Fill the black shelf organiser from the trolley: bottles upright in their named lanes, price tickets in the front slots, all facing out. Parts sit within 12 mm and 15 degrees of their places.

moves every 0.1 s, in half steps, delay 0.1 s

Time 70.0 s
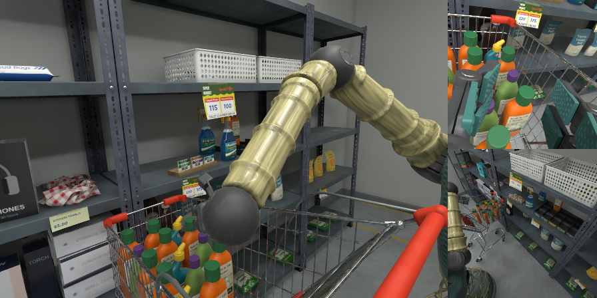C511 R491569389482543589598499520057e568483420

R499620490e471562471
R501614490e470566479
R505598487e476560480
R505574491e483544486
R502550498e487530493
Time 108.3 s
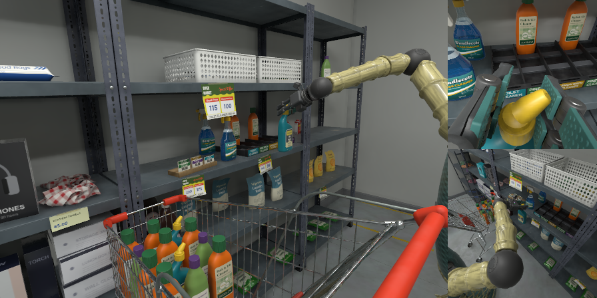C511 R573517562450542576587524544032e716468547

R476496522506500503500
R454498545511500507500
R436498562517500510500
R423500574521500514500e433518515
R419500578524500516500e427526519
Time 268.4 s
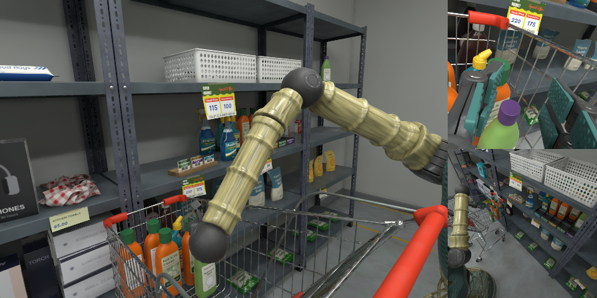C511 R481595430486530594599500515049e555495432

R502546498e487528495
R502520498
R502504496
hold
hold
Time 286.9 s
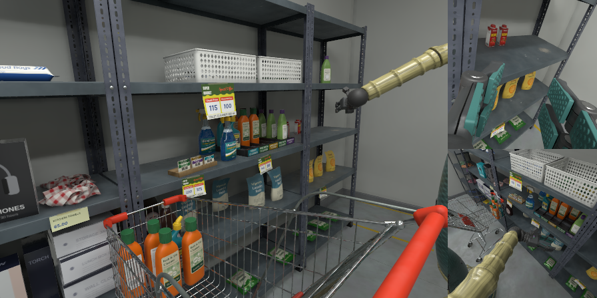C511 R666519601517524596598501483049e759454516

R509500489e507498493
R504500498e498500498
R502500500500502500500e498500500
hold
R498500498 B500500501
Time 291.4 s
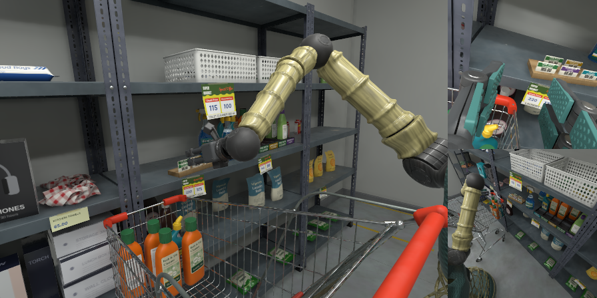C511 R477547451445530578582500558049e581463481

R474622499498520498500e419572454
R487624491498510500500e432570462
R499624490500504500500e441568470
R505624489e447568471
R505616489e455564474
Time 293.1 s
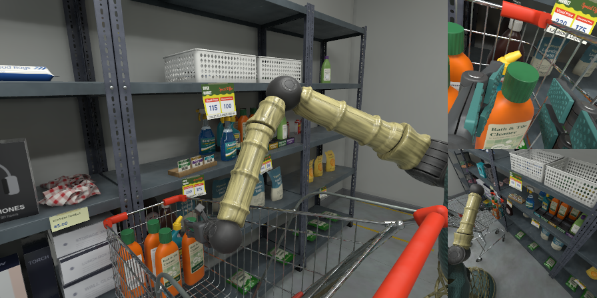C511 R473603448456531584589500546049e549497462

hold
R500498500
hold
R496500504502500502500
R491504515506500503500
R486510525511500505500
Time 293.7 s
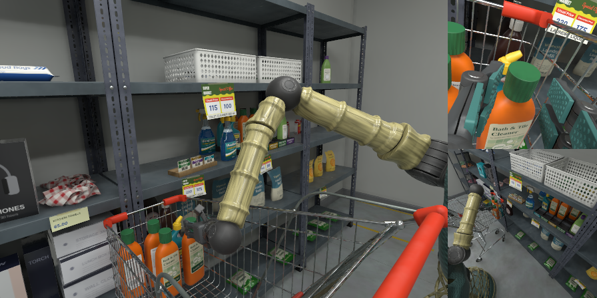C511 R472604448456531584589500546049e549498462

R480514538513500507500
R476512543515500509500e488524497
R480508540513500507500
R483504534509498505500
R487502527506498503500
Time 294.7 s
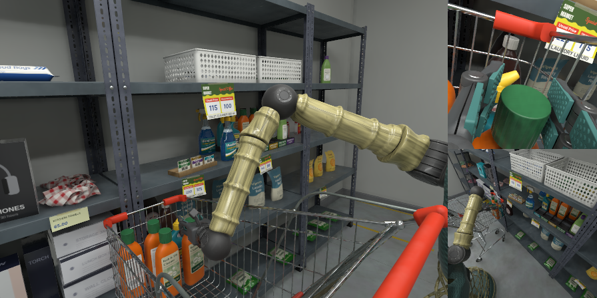C511 R465607462454514588589500546049e546504460

R500500498500500500460
R500500500500500500460
R500498500500500500490
R500498498500500500490
R500498498500500500490
hold
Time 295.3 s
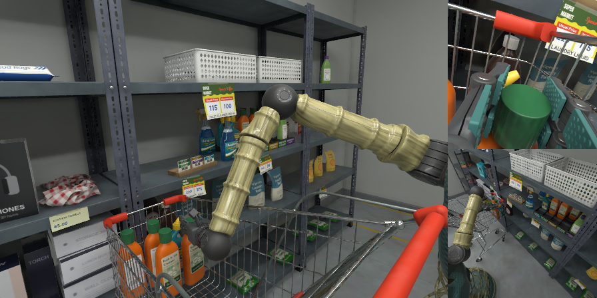C511 R464607462454514588589500546038e546504460

R502498500
hold
R500498498
hold
R502498500
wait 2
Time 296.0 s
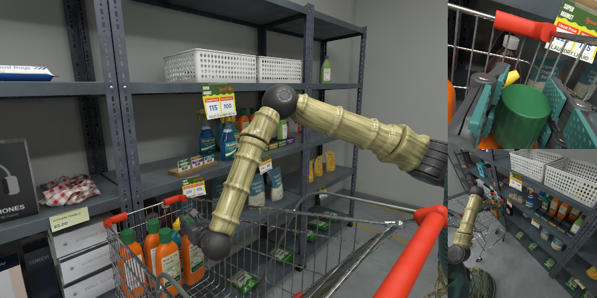C511 R465607462454514588589500546038e546504460

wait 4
R499480492
R499462488e511478505
R498436484e519464508
R501416486e527450507
R501392490e535434511
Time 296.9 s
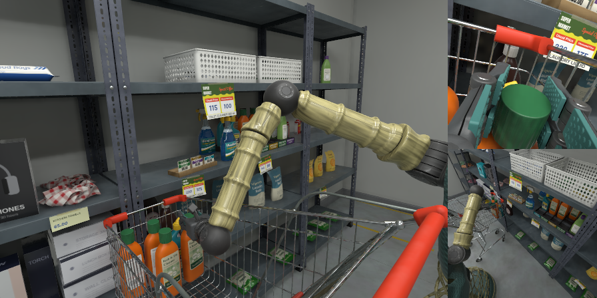C511 R464600460454514588588500547038e548499460

R502376496e544426518
R502370498e550426519
R500370498e552430517
R500368498e552432515
R502368500e552436515
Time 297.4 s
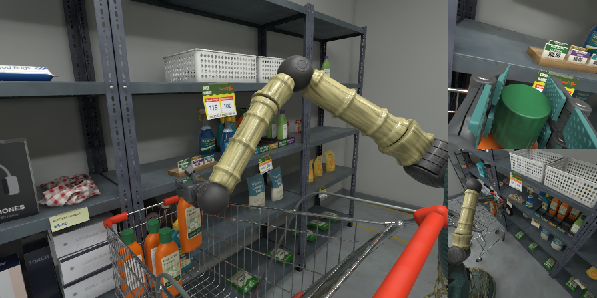C511 R464568459454514588588500547038e561480465

R502368500e553442513
R502370500e553446511
R502372498e551450511
R506372495500496502500e553450513
R521378492500482502500e574444533
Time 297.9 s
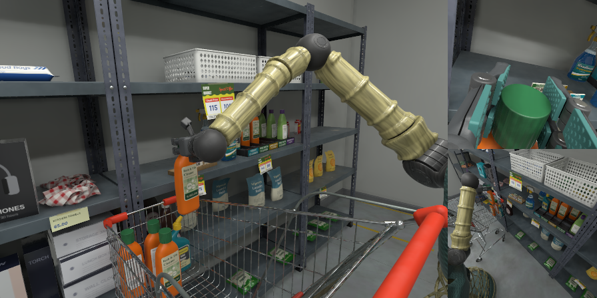C511 R464532459454514588589500547038e575464469

R541394488500466500500e594442561
R559428484500454500500e603452587
R566464478500446500500e603470605
R566490476500442500500
R566496476500442500500
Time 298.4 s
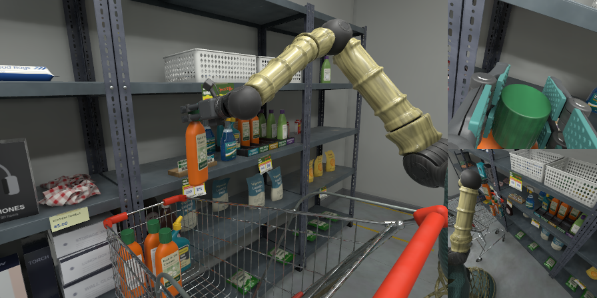C511 R476509455427514567568500573038e600451488

R556496480500452498500
R543496486500464498500
R533500487498470498500e533546591
R531500489498474500500e513576611
R527498493500476500500e502588608
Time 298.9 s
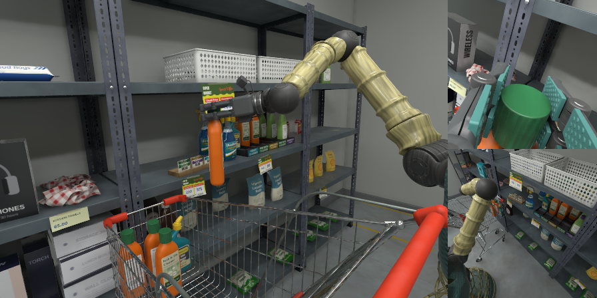C511 R490508450406514532532500595038e619456515

R520498494500482500500e498576581
R509498493e496542541
R503496494500498500500e499512510
R502498496
hold
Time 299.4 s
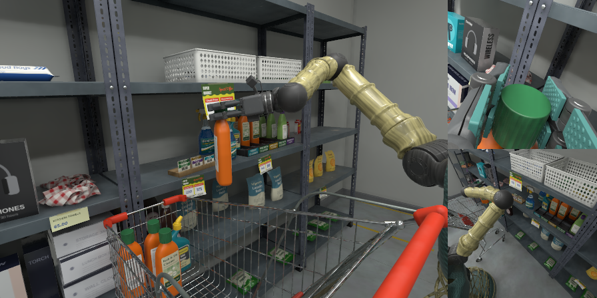C511 R495508449403514520520500598038e619471532

hold
hold
hold
R502498498
R500498498
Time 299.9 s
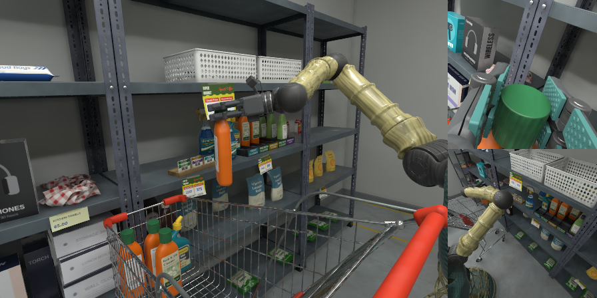C511 R495508449403514520520500598038e619471532

hold
hold
R504496500
B500500497
B500500490
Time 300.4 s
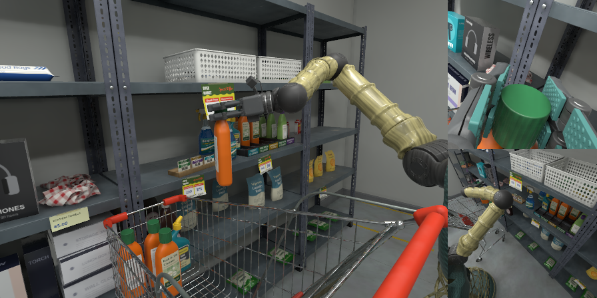C511 R495508449403514520520500598038e619471532

B500500480
R502496502 B500500470
B500500462
R504496502 B500500454
B500500447
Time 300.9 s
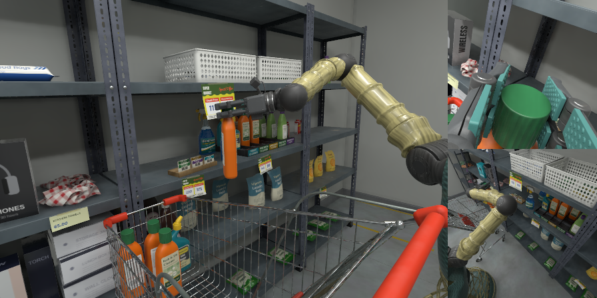C511 R501508470406514530530500595038e631471538

B500500440
R502498500 B500500434
B500500429
R502496500 B500500426
B500500423
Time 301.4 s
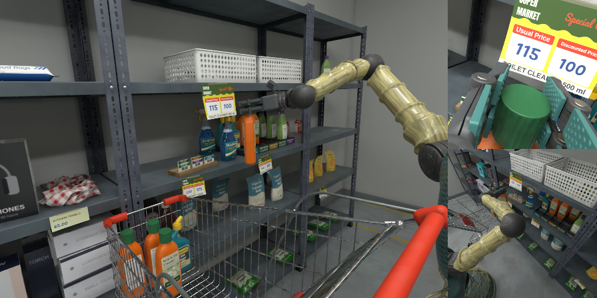C511 R526508516416514552553500585038e668471549

R504496498 B500500421
B500500420
B500500421
B500500422
B500500424
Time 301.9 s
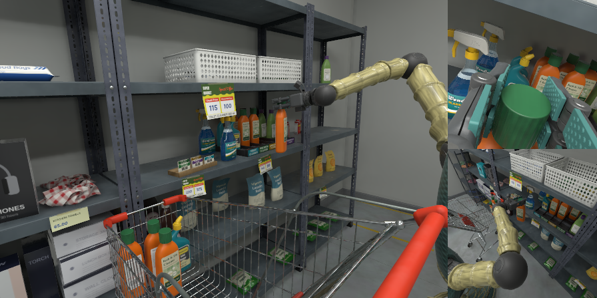C511 R571508561436514575576500565038e716472550

B500500427
B500500433
R498496496 B500500438
B500500445
B500500451
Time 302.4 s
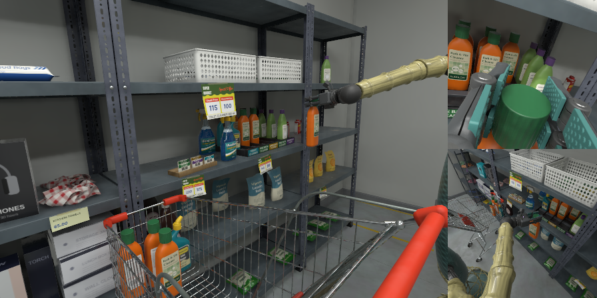C511 R619508587457514589590500543038e757472539

R498498496 B500500459
B500500468
B500500476
R496496498 B500500485
R496496496
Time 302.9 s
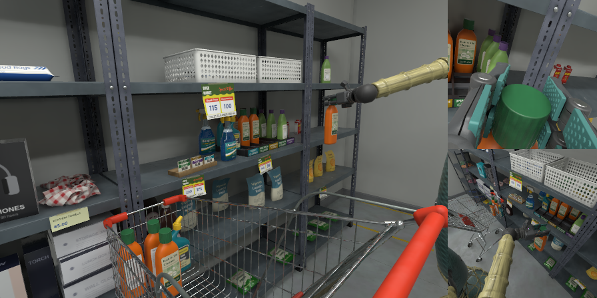C511 R645508595469514594595500531038e777471528

hold
R496498498
hold
hold
R487498511e492516519
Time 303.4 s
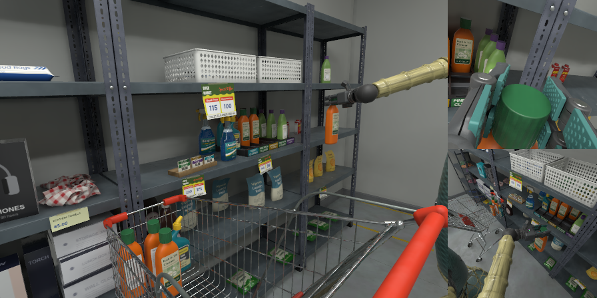C511 R645508595470514594595500530038e778471527

R472498527e480526538
R451498555e454510539
R433496575e427494533
R420496582504498500500
R414498585506494501500
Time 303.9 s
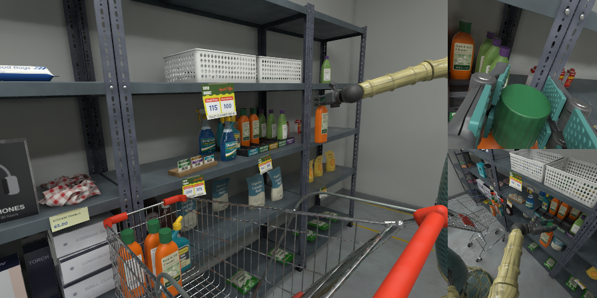C511 R632508609470514594595500530038e767473535

R412500587508490503500
R412502587510488503500
R412502585513488505500e415516532
R410500583511488505500e408512527
R409498581506492501500
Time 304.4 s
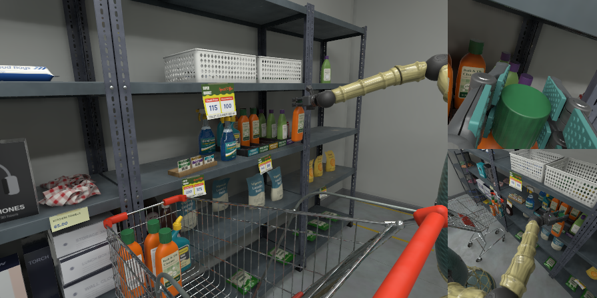C511 R608510634463505593593500538038e743475545

R413496581
R425496572
R435494558
R445492552
R447492549
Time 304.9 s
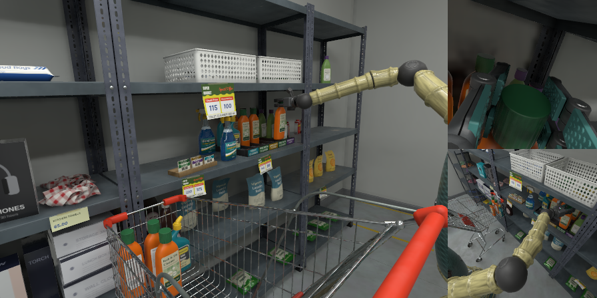C511 R587510655460504592592500540038e717480550

R443494552
R441494554
R443494552
R448492547
R457492536
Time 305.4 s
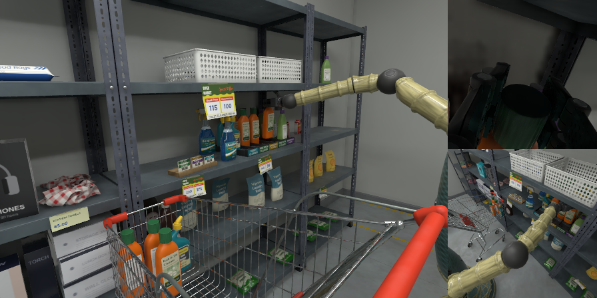C511 R571510671460504592592500540038e695488552

R470492525
R485492511
hold
hold
hold
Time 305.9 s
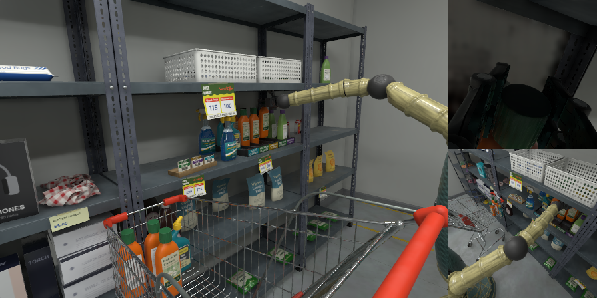C511 R566510676460504592592500540038e685494552

hold
hold
R502492498
R504492498
hold
hold
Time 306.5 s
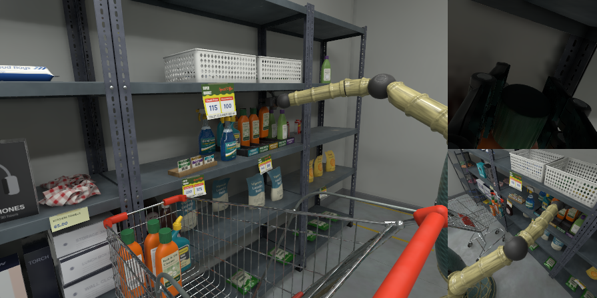C511 R566509676460504592592500540038e685493552

hold
R500496498
R500500500500500500500
R498504502498500500500
R496506504498500498500
R496504502498500498500
R498504502498500498500
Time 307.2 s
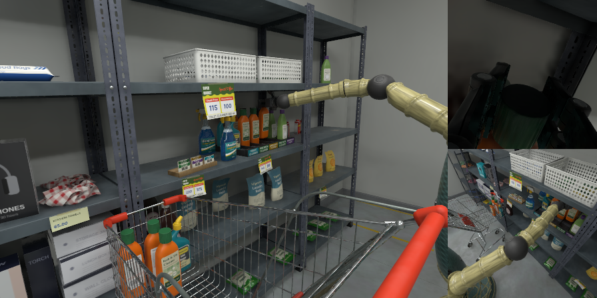C511 R566511677460505592592500540038e684494552

R498504502
R496504502498500500500
R496506502496500498500
R498504502496500498500
R498504502
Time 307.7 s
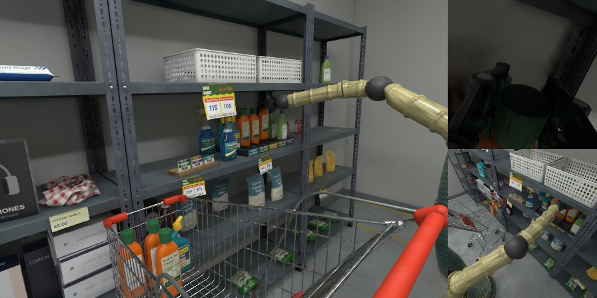C511 R565514679460509591592500540038e682495552

R498504504498500498500
R498506504
R498504500498500500500
R498504500498500500500
R498504502498500498500
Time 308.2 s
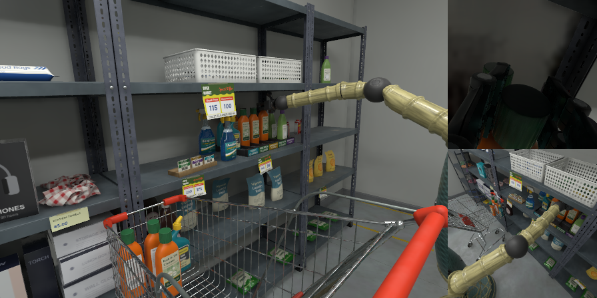C511 R564516680461511591592500540038e681497553

R498506502498500498500
R500506502498500498500
R500506500
R500506498498500500500
R500508498
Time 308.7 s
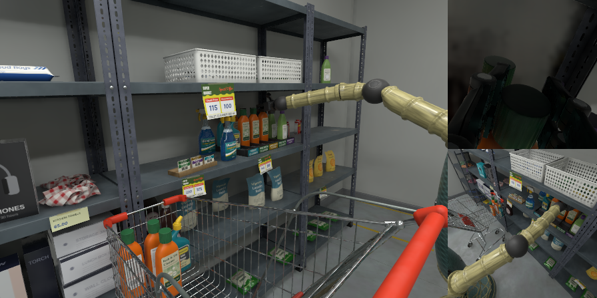C511 R564519681461514591592500540038e679499553

R500508498
R502506498
hold
R500496498
hold
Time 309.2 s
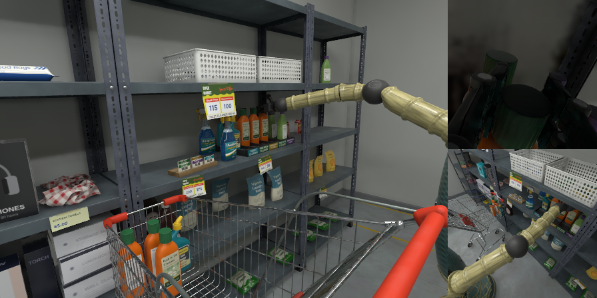C511 R564521681461514591592500540038e679499553

hold
hold
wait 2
R502498498500500500519
hold
hold
